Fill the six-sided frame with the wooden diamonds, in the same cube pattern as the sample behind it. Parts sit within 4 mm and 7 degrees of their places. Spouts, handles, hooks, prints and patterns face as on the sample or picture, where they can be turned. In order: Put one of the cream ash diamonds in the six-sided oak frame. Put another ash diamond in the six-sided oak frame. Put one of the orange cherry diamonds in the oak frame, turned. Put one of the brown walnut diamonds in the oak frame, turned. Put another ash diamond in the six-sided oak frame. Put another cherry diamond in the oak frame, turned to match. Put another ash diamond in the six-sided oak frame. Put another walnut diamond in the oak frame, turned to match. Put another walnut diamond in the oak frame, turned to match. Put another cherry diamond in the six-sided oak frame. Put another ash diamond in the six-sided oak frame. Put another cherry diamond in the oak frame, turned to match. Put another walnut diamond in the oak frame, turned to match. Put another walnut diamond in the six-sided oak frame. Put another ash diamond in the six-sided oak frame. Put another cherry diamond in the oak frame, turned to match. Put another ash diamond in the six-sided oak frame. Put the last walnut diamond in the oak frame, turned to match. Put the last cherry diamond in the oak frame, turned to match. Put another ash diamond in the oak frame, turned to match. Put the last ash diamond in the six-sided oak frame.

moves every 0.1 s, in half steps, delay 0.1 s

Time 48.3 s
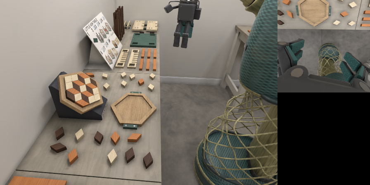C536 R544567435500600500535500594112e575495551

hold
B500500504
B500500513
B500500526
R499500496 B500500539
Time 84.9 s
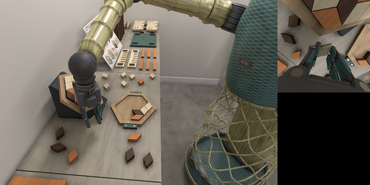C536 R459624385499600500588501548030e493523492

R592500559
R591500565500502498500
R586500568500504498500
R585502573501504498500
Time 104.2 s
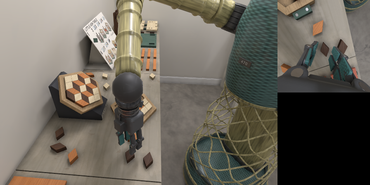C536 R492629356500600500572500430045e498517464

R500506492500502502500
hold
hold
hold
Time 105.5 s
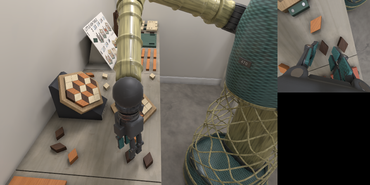C536 R492631354500600500571501429045e499519461

R500528500
R500522500
R500512500
hold
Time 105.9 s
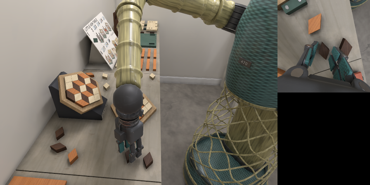C536 R492637355500600501571501429045e498522460

hold
R500500500500500500484
hold
hold
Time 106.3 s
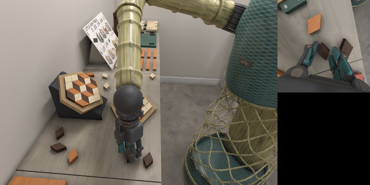C536 R492638355500600500571500429039e498522460

hold
hold
hold
R502482501500498500490
R502464508500496500490
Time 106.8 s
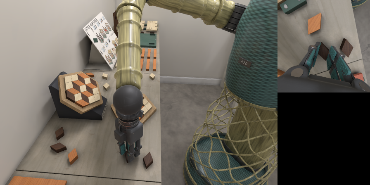C536 R492637355500600501571500429030e498522460

R504450524498484500490
R505446540500472500500
R507452558500464498500
R508464568501464498500
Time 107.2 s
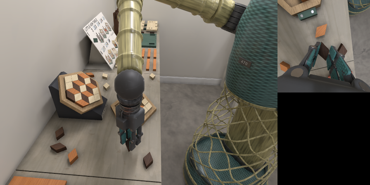C536 R493627361499600500581500441030e498517468

R507480574502464500500
R508492578502464500500
R508500578500464500500
R508500580500464500500
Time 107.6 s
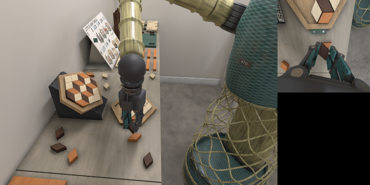C536 R494623378500600500594500465030e497513484

R508500580501464498500
R508498580501464498500
R508500578502464500500
R508500580502462500500
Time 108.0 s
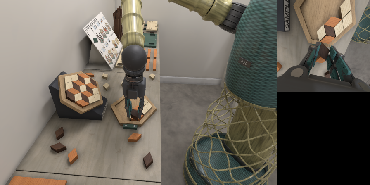C536 R496623395500600499600500492030e496514502

R510500578502464500500
R508500578500464500500
R508504578500464500500
R509510574502466500500
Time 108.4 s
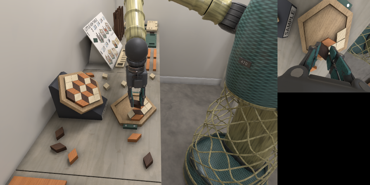C536 R497623415500600499597500523030e499515524

R508518560502470500500
R506526542502474500500
R504526524500482500500
R502518510500490500500
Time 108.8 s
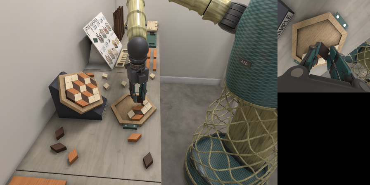C536 R498628424500600500592500540030e501518532

R500508502
hold
hold
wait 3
R501500498
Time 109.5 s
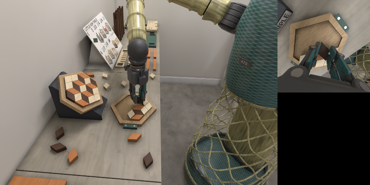C536 R498629425500600500590500543030e501519533

hold
hold
hold
R501506498e496510501
R503516495
